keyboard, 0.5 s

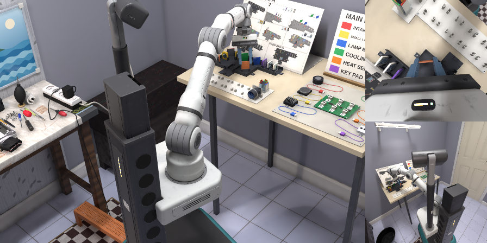R 214 1108 2036, 2 92 -40, -100 0 -4, 35. Base. Camera 1968, -4 57 82, 100 7 0

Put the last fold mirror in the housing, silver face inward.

> f12 w1 x6
